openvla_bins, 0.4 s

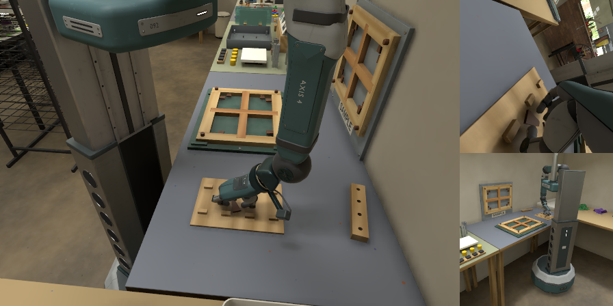R 15 137 730, 3 53 85, -99 -7 7, 16, tips 18 25 106, 17 69 107, 6 44 74. Base. Camera 1366, 1 -79 -62

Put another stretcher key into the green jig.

128 130 130 129 128 128 32 128 132 129 128 124 129 128 128 128 128 128 128
